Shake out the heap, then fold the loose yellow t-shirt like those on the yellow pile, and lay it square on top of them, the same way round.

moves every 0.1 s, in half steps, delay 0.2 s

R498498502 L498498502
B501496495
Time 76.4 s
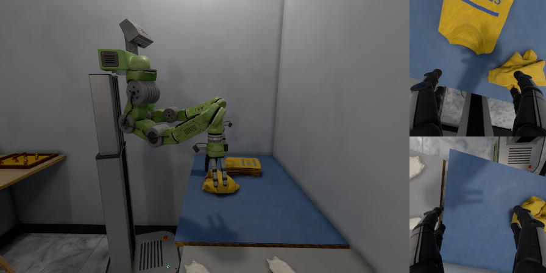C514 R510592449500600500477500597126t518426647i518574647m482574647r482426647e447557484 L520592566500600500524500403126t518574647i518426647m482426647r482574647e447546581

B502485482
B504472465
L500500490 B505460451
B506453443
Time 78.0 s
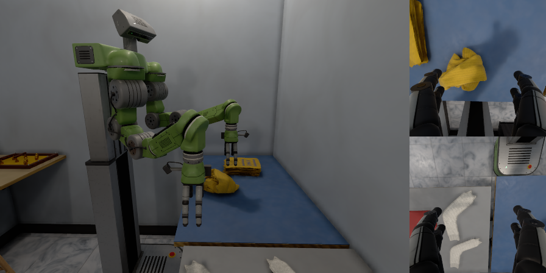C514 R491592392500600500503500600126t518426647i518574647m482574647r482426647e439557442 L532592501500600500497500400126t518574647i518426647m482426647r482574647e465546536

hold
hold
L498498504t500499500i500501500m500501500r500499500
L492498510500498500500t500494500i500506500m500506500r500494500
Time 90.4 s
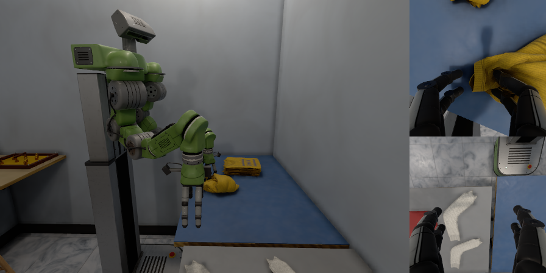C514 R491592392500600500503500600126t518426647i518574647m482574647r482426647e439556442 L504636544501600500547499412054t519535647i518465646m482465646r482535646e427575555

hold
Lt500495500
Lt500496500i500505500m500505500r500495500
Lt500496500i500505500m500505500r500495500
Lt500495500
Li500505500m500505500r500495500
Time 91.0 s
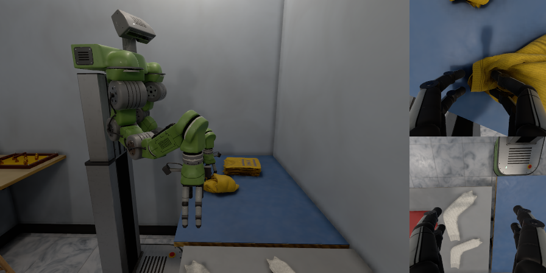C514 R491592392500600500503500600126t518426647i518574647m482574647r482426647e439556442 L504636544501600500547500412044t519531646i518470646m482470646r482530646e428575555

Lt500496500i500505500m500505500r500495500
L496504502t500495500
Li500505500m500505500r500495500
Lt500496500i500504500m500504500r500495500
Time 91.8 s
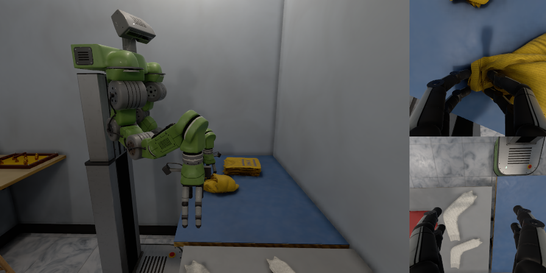C514 R491592392500600500503500600126t518426647i518574647m482574647r482426647e439556442 L504636544501600500547500412027t519523646i518480646m482480646r482520646e428575555

L496504502t500495500i500505500m500505500r500495500
Li500505500m500505500r500495500
Lt500495500i500505500m500505500r500495500
Lt500495500i500505500m500505500r500495500
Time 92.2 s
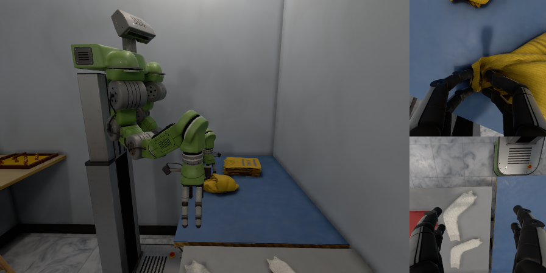C514 R491592392500600500503500600126t518426647i518574647m482574647r482426647e439556442 L504636544501600500547500412018t519519646i518485647m482485647r482515647e428575555

Lt500495500i500505500m500505500r500495500
Lt500495500i500505500m500505500r500495500
Lt500495500i500506500m500506500r500494500
Lt500495500i500506500m500506500r500494500
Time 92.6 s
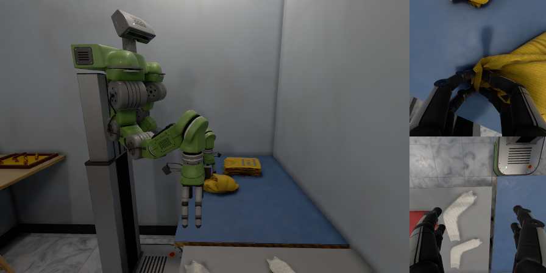C514 R491592392500600500503500600126t518426647i518574647m482574647r482426647e439556442 L504636544501600500547500412009t519515647i518490647m482490647r482510647e428575555

Lt500499500i500507499m500507499r500493499
Lt500501500i500507499m500509499r500492499
Lt500488495i500517491m500520490r500482491
Lt500470484i500539471m500542469r500459470
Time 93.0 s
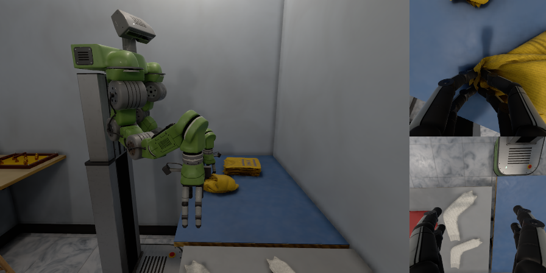C514 R491592392500600500503500600126t518426647i518574647m482574647r482426647e439556442 L504636544501600500547500412003t519513647i518494648m482491649r482508649e428575555

L498504502t500457469i500551446m500555442r500446443
Lt500456465i500553439m500557436r500444437
hold
L496504502
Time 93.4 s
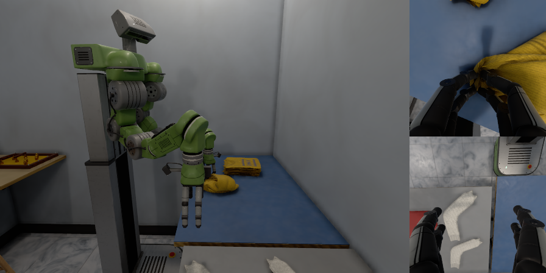C514 R491592392500600500503500600126t518426647i518574647m482574647r482426647e439556442 L504636544500600500547500412000t519510646i518495647m482492648r482507648e428575555

hold
hold
Li500553440
L496504502
hold
hold
hold
hold
hold
L496506502
hold
L496504502
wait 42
R500498502500498498500t500505500i500495500m500495500r500505500 L498492500500502498500
R502498502500496496500t500511500i500489500m500489500r500511500 L498478498498504496500
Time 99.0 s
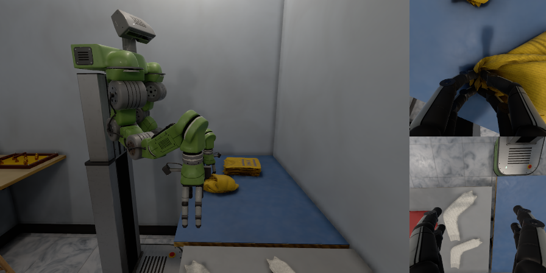C514 R491592392500600500503500600126t518426647i518574647m482574647r482426647e439556442 L504636544501600500547500412000t519510646i518495647m482492648r482507648e428575555

R502498504500492494500t500512500i500489500m500489500r500511500 L498458492498506492500
R504496504502488492500t500510500i500489500m500489500r500511500 L500440488498506488500
R504498506502486490500t500507500i500489500m500489500r500511500 L501426484497508484500
R506498506502486490500t500505500i500489500m500489500r500511500 L501418480497508482500
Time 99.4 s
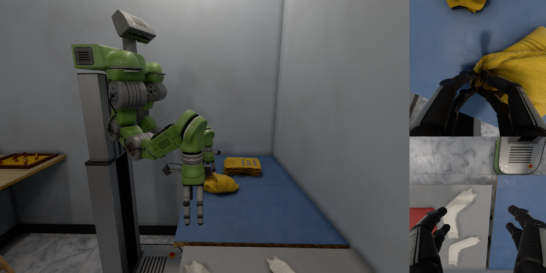C514 R492592393504600501498499600107t518439647i518562647m482562647r482438647e439557442 L505628542507600499544496410000t519510646i518495647m482492648r482507648e425573555

R510498508504486488500t500505500i500489500m500489500r500511500 L503416478497510480500
R512498508504484488500t500506500i500489500m500489500r500511500 L505416474499512478500
R512500508504484488500t500507500i500496500m500496500r500504500e498504500 L509420472499514476500e490498506
R514498508504486486500t500508500i500496500m500496500r500504500e498498500 L513420472499514474500e496504506
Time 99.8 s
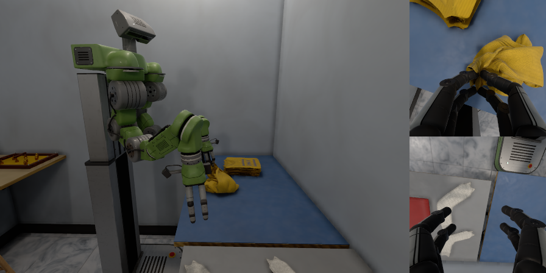C514 R494591394511599505487497599087t518446647i518549647m482549647r482451647e438559442 L506611538521598496536489407000t519510646i518495647m482492648r482507648e420570557

R514498510506486486500t500508500i500497500m500497500r500503500 L517422471499514474500
R514498510506486486500t500502500i500491499m500491499r500509499 L519422469501514474500
R516500511506486488500t500519498i500467493m500467493r500533493 L521426469501514474500
R518500511506486488500t500501500i500499500m500499500r500501500 L525426469499514474500
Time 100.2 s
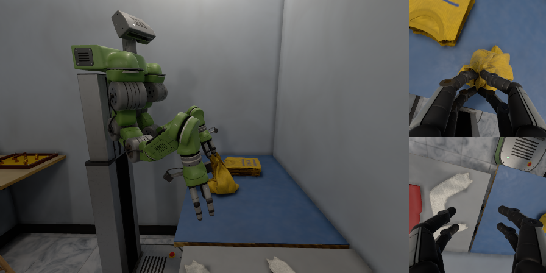C514 R498591396520597510476495597073t518454647i518544647m482544647r482456647e438560442 L510594531539592493524483404000t519510646i518495647m482492648r482507648e420570558

R518500513504486486500t500503499i500501500m500501500r500499500 L529426469499514474500
R518498513504486486500t500493500i500517502m500517502r500483502 L529426467499514474500
R516498513506486488500 L529428469499514474500m500556438
R518498513506486488500 L529426469499514472500
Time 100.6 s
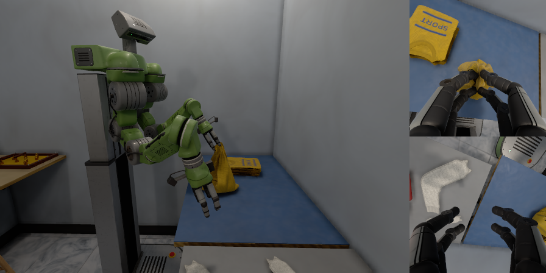C514 R502591399527595517465494593062t518459646i518537646m482537646r482463646e438562441 L516578524554583488510480403000t519510646i518495647m482492648r482507648e424569557

R518500515506486486500 L529426469499514472500
R518500515506484486500 L527426471499514474500
R516500515506484486500 L527426473499514474500r500445439
R516498513504486488500 L527424475499512472500
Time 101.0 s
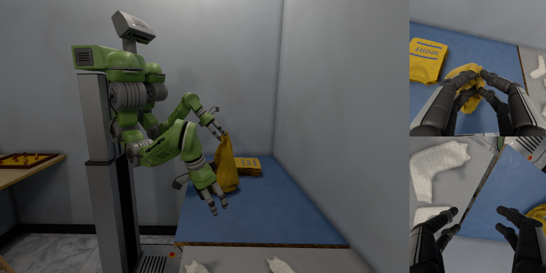C514 R507591402533591524454493589070t518457646i518543646m482543646r482457646e439564440 L523562517568571482496479402000t519510646i518495647m482492648r482506647e429569554

R516498515506486488500 L527424477499510470500
R516498515508486486500 L525422477499508468500
R515498517508486486500 L525422477499508468500
R513496516508488486500 L525422479499506468500
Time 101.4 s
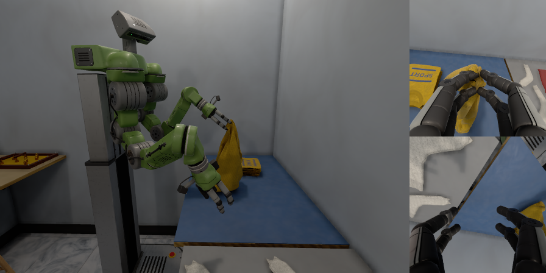C514 R511591405538586533444493583070t518457646i518543646m482543646r482457646e440565439 L530546511580556476484481403000t520510646i518496646m482492648r482506647e435568551

R513494518508486486500 L525422481499506468500
R513494518508486486500 L525424481499506470500
R515492519508486486500 L525422481499506470500
R515492519508486486500 L525422481499508468500
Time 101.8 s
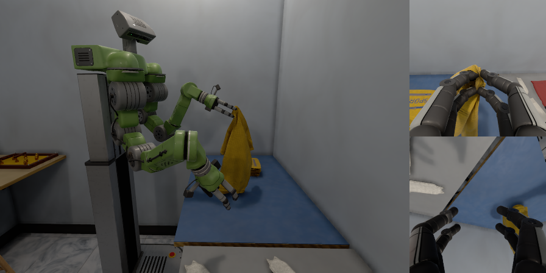C514 R514591408543580542436494576070t518457646i518543646m482543646r482457646e441566437 L536529506589537472476485404000t520510646i518496646m482492648r482506647e441568547

R513492520508486488500 L527422483499508468500
R513490520508486488500 L527422485499506468500
R513490522508486486500 L527420485499506468500
R515490523508486486500 L527424485499506468500
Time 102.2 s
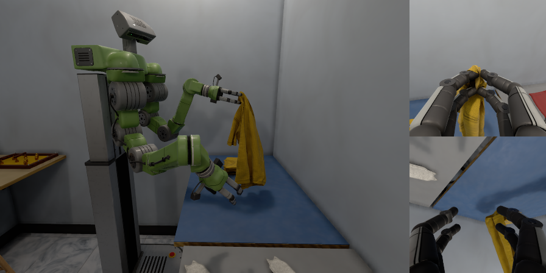C514 R518589412545573551428496569070t518457646i518543646m482543646r482457646e442567436 L542512502593516468469491405000t520511646i518496646m482492648r482506647e448566543

R513492520506488488500 L524430487499506472500i500552441
R511492518506490490500 L520438489499506476500
R508492514504492492500 L514454494501504480500
R504494510504494494500 L508468498500502486500
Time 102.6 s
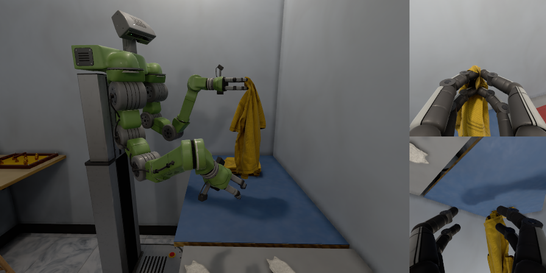C514 R521587417546567559422499562070t518457646i518543646m482543646r482457646e445576433 L548497498593498464464497407000t520511646i518496646m482492648r482506647e455564540

R500496508 L502482502
L498492502
L496498502498500498500
hold
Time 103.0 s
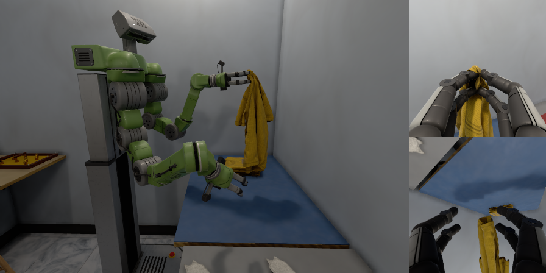C514 R522586418546564561420500560070t518457646i518543646m482543646r482457646e447578432 L550492497593492463463500407000t520511646i518496646m482492648r482506647e457563539

hold
hold
hold
R496496502 L496498504
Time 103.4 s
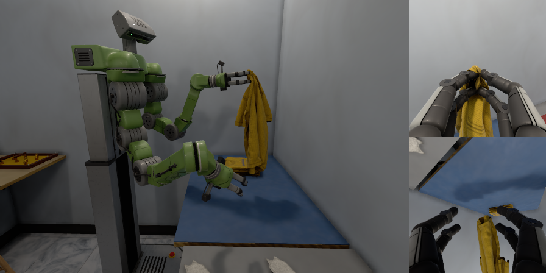C514 R522587418546564561420500560070t518457646i518543646m482543646r482457646e447578432 L550492497593492463463500407000t520511646i518496646m482492648r482506647e457564539

L496496506
hold
L496498504
hold
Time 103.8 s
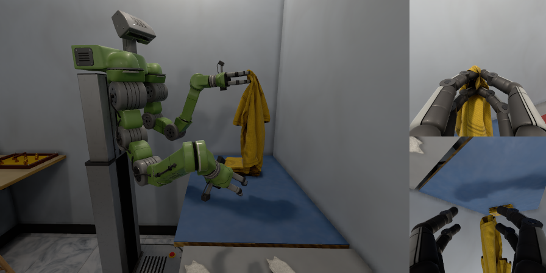C514 R522586418546564561420500560070t518457646i518543646m482543646r482457646e446578432 L549492498593492463463499407000t520511646i518496646m482492648r482506647e457564539

hold
hold
hold
hold
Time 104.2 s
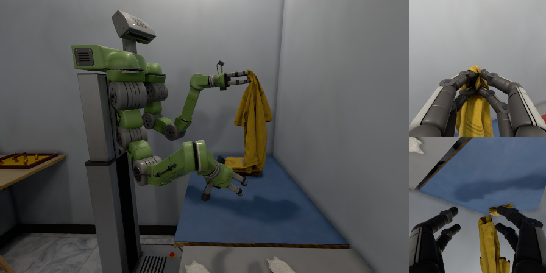C514 R522586418546564561420500560070t518457646i518543646m482543646r482457646e446578432 L549492497593492463463500407000t520511646i518496646m482492648r482506647e457564539

hold
hold
hold
hold
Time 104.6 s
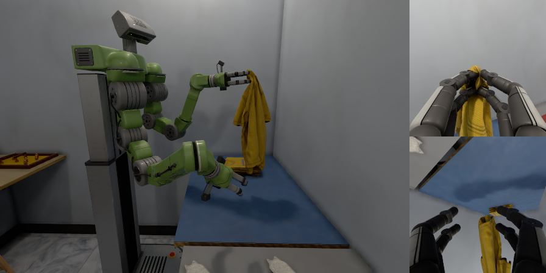C514 R522586418546564561420500560070t518457646i518543646m482543646r482457646e446578432 L549492497593492463463500407000t520511646i518496646m482492648r482506647e457564539

hold
hold
hold
hold
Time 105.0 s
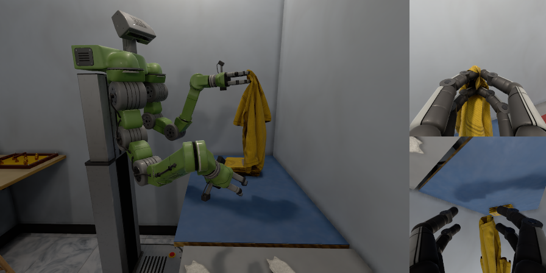C514 R522586418546564561420500560070t518457646i518543646m482543646r482457646e446578432 L549492497593492463463500407000t520511646i518496646m482492648r482506647e457564539

hold
hold
hold
hold
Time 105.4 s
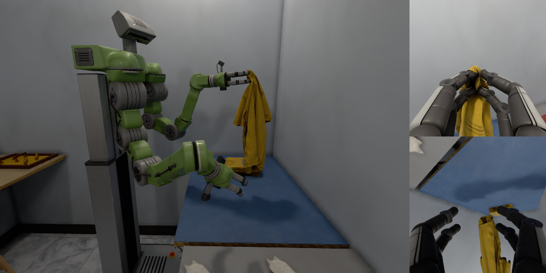C514 R522586418546564561420500560070t518457646i518543646m482543646r482457646e446578432 L549492497593492463463500407000t520511646i518496646m482492648r482506647e457564539

hold
hold
hold
hold
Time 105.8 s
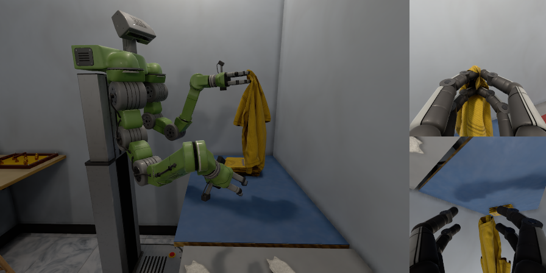C514 R522586418546564561420500560070t518457646i518543646m482543646r482457646e446578432 L549492497593492463463500407000t520511646i518496646m482492648r482506647e457564539

hold
hold
hold
hold
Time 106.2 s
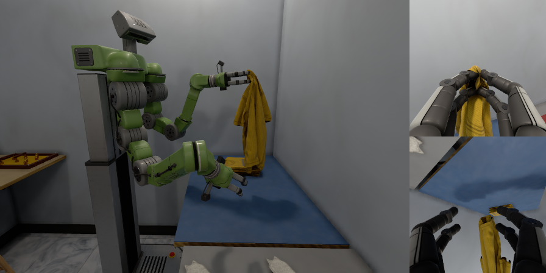C514 R522586418546564561420500560070t518457646i518543646m482543646r482457646e446578432 L549492497593492463463500407000t520511646i518496646m482492648r482506647e457564539

hold
hold
hold
hold
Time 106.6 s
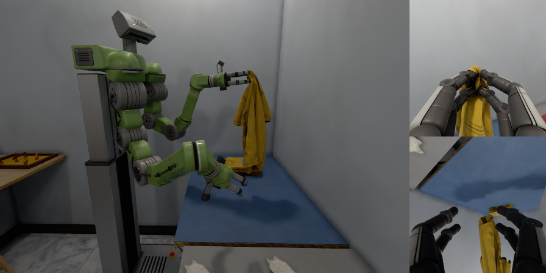C514 R522586418546564561420500560070t518457646i518543646m482543646r482457646e446578432 L549492497593492463463500407000t520511646i518496646m482492648r482506647e457564539

hold
hold
hold
hold
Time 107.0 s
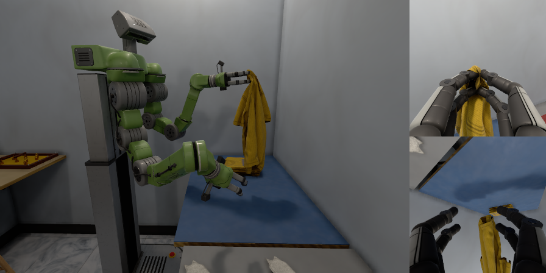C514 R522586418546564561420500560070t518457646i518543646m482543646r482457646e446578432 L549492497593492463463500407000t520511646i518496646m482492648r482506647e457564539

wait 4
L498470502
L498460502
L498552502
Re500498500 L498652502e412586549
L496632506
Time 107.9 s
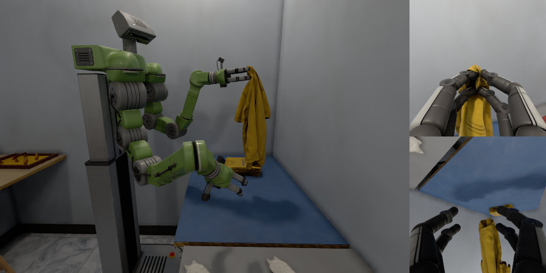C514 R522586418546564561420500560070t518457646i518543646m482543646r482457646e446578432 L549488497593491463463500407000t520511646i518496646m482492648r482506647e457564539

L494536506
L498408502
R498500500 L500332498
L496364500
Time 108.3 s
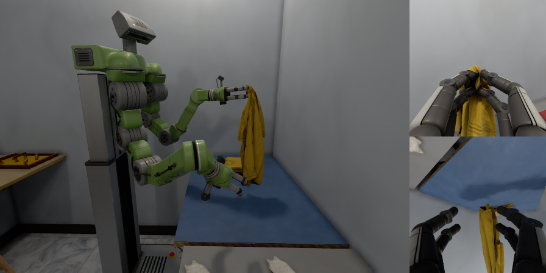C514 R522586418546564561420500560070t518457646i518543646m482543646r482457646e446578432 L549507498593492463463499407000t520511646i518496646m482492648r482506647e451569542

L494460502
L496588504
L496666506
L496634508
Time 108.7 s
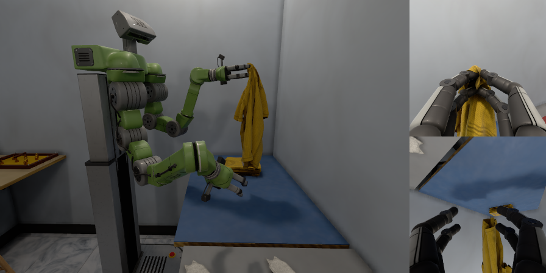C514 R522587418546564561420500560070t518457646i518543646m482543646r482457646e446578432 L550488497593492463463500407000t520511646i518496646m482492648r482506647e456563540

L496538504
L500418500
L500352498
L496396500
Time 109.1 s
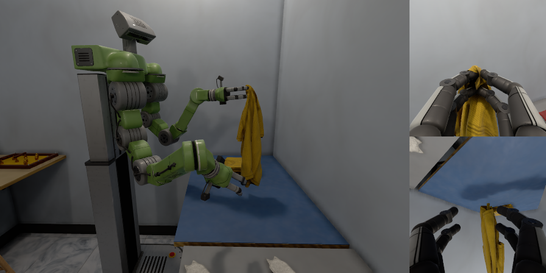C514 R522586418546564561420500560070t518457646i518543646m482543646r482457646e446578432 L549507498593492463463499407000t520511646i518496646m482492648r482506647e451570543

L494482502t498457466
L494520504
hold
hold
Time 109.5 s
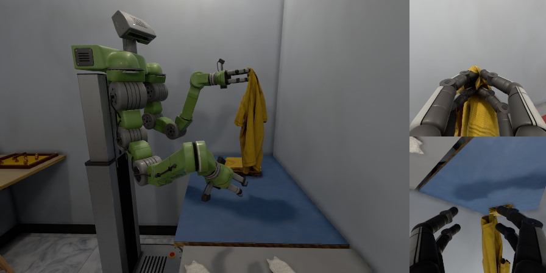C514 R522586418546564561420500560070t518457646i518543646m482543646r482457646e446578432 L550492497593492463463500407000t520511646i518496646m482492648r482506647e456563539

hold
hold
hold
L498498504
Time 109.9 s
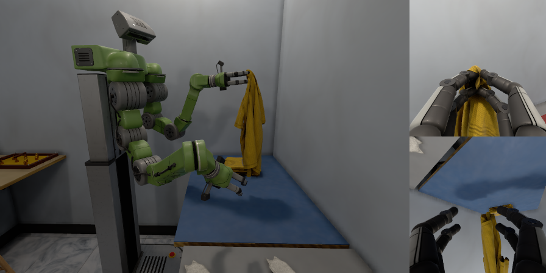C514 R522586418546564561420500560070t518457646i518543646m482543646r482457646e446578432 L549492497593492463463500407000t520511646i518496646m482492648r482506647e456563539

L498498504
hold
hold
hold
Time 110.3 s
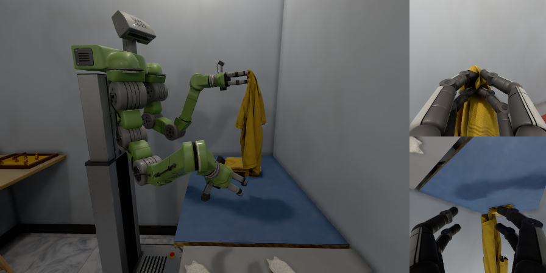C514 R522586418546564561420500560070t518457646i518543646m482543646r482457646e446578432 L549492497593492463463499407000t520511646i518496646m482492648r482506647e456563539

hold
hold
hold
L504498500504502500500
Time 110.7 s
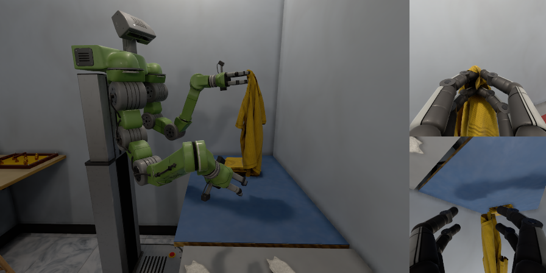C514 R522586418546564561420500560070t518457646i518543646m482543646r482457646e446578432 L550492497593492463463500407000t520511646i518496646m482492648r482506647e456563539

L510498498510504500500
L518498495516504503500
L526500491520504503500
L534504489526506503500
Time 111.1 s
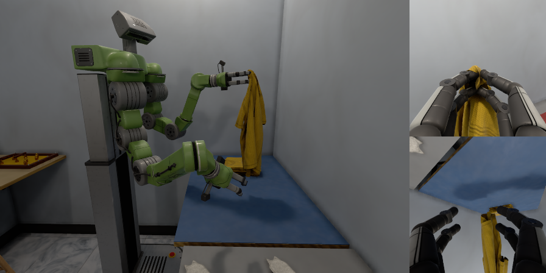C514 R522586418546564561420500560070t518457646i518543646m482543646r482457646e446578432 L551492496592494461462504408000t520511646i518496646m482492648r482506647e459561539

L538508487528506505500
L538508487528506505500
L540510487530506505500
L540514487530506503500
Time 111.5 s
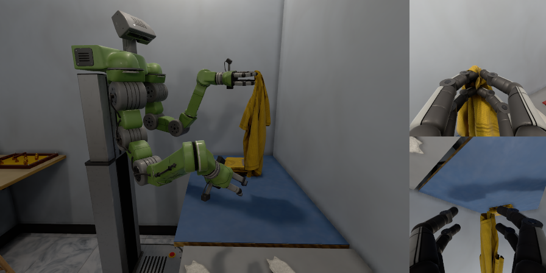C514 R522586418546564561420500560070t518457646i518543646m482543646r482457646e446578432 L559494493591505458458520411000t520511646i518496646m482492648r482506647e465555537

L540514487530508503500
L542516489530508505500
L542518489528508503500
L542524489528510501500
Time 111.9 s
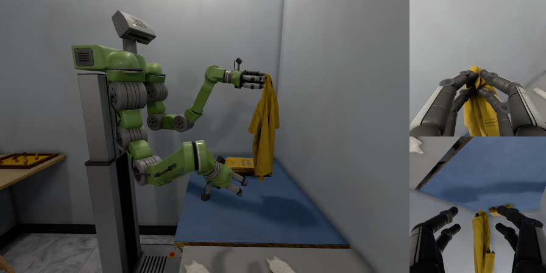C514 R522586418546564561420500560070t518457646i518543646m482543646r482457646e446578432 L569498490588517456453537420000t520511646i518496646m482492648r482506647e472548536

L542530489528510499500
L542536491528510499500
L544540491528512499500
L544546491528512499500
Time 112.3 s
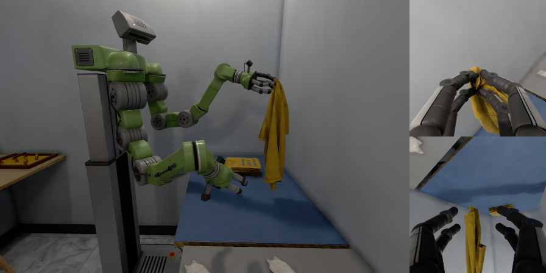C514 R522586418546564561420500560070t518457646i518543646m482543646r482457646e446578432 L579504487585527454447552433000t520511646i518496646m482492648r482506647e478544535

L544550493528512499500
L540548493524510499500
L534540495520508499500
L524532497516506499500
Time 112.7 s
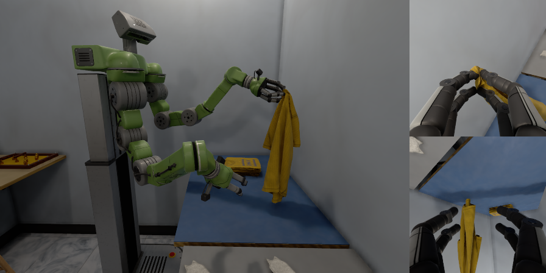C514 R522586418546564561420500560070t518457646i518543646m482543646r482457646e446578432 L589515484581537454442565450000t520511646i518496646m482492648r482506647e485543534

L514522498512504498500
L506510502
hold
hold
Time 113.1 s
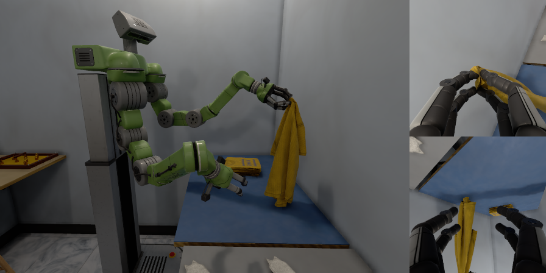C514 R522586418546564561420500560070t518457646i518543646m482543646r482457646e446578432 L594521483579541455441570460000t520511646i518496646m482492647r482506647e488544533

hold
hold
hold
hold
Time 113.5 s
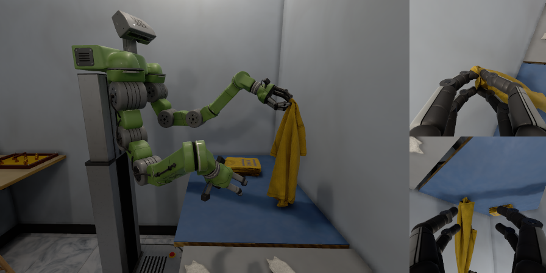C514 R522586418546564561420500560070t518457646i518543646m482543646r482457646e446578432 L594521483579541455441570460000t520511646i518496646m482492647r482506647e488544533

L496498502
hold
hold
hold
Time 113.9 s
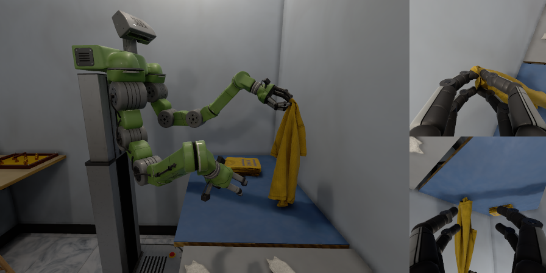C514 R522586418546564561420500560070t518457646i518543646m482543646r482457646e446578432 L594521483579541455441570460000t520511646i518496646m482492647r482506647e488544533

hold
hold
hold
hold
